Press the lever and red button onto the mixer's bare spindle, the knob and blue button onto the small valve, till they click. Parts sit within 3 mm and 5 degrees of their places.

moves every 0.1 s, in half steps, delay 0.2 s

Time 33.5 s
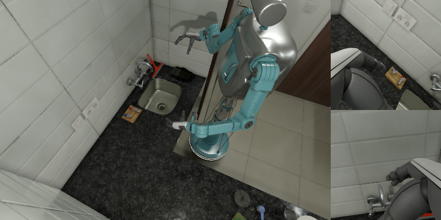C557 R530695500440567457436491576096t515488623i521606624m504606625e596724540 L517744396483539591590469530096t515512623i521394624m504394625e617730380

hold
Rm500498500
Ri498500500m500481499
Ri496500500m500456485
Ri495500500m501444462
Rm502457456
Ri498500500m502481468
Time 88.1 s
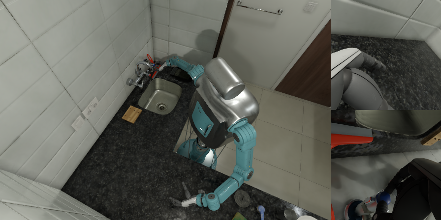C557 R474805578411499545460550423008t518531607i518563608m506545563e562769519 L520803296442539572565469569096t515512623i521394624m504394625e622785321

R505498497 L500500500
hold
hold
R502498499t501515492i503485492
Rt500500499i500499500
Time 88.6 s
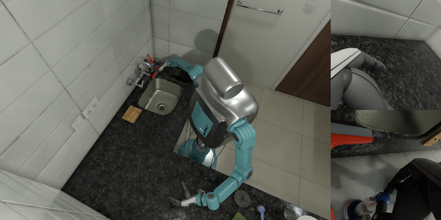C557 R474805578411498545460550423008t519531607i518562608m506545563e564769518 L519803296442539572565469569096t515512623i521394624m504394625e622785321

R502500499t500499500i500501500
R500500500t500498500i499502500
Rt499497500i499502499
Rt499496500i499502499
Rt499493501i499507499m500499504
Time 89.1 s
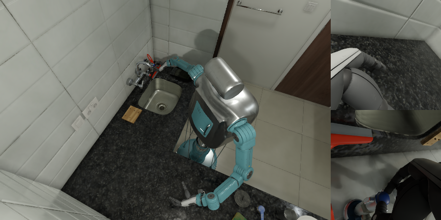C557 R474805578411498545460550423010t519530607i518564609m506545563e564769518 L519803296442539572565469569096t515512623i521394624m504394625e622785321

R502500499t499496500i499506500m500498507
R513500495t499498499m500498508
R523500488497500499500i500501500m500500506
R530498487490500499500m500501505
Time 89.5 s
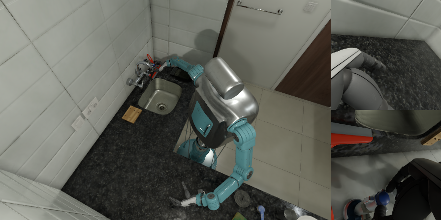C557 R474805578411498545460550423018t518524608i517570608m506544566e564769518 L519803296442539572565469569096t515512623i521394624m504394625e622785321

R535494484477502497500
R544488481462504495500i500499500
R557482475449506493500
R563476469442508493500e563482488
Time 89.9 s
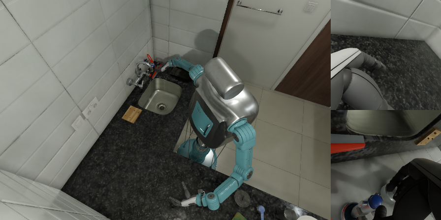C557 R480805575411503546460544419018t517524606i517571608m506544573e571769517 L519803296442539572565469569096t515512623i521394624m504394625e622785321

R566474463441510495500e566484482
R568474457443512501500
R571472451441514507500
R572470445442516511500
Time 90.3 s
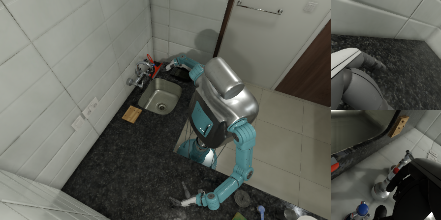C557 R494801569415526545456511411018t517524606i517570608m506544574e585765514 L519803296442539572565469569096t515512623i521394624m504394625e622785321

R571470444446516516500
R563474449455514515500
R550480459465510511500
R526490477481506507500
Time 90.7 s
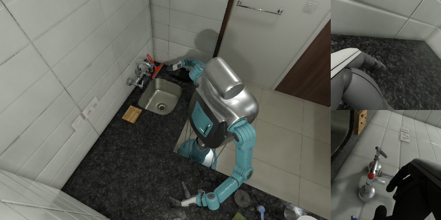C557 R509795557418539541447472420018t517524606i517570608m506544574e601764503 L519803296442539572565469569096t515512623i521394624m504394625e622785321

R508498493
hold
R500500500500498500500
R500500500
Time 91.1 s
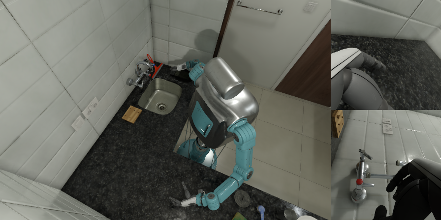C557 R516792552418542539444456429018t517524606i517570608m506544574e607764496 L519803296442539572565469569096t515512623i521394624m504394625e622785321

hold
hold
hold
hold
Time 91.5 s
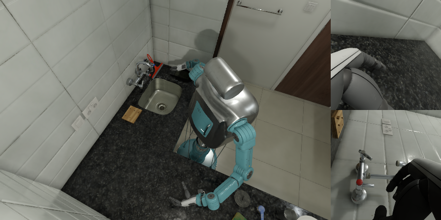C557 R516792552418542538445456429018t517524606i517570608m506544574e607763497 L519803296442539572565469569096t515512623i521394624m504394625e622785321

hold
hold
hold
hold
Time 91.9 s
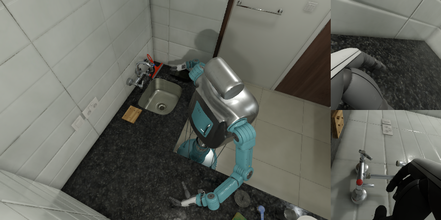C557 R516792552418542538445456429018t517524606i517570608m506544574e607763497 L519803296442539572565469569096t515512623i521394624m504394625e622785321

hold
hold
hold
hold
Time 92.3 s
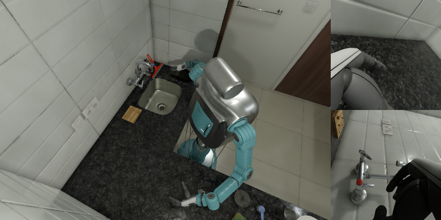C557 R516792552418542538445456429018t517524606i517570608m506544574e607763497 L519803296442539572565469569096t515512623i521394624m504394625e622785321

done
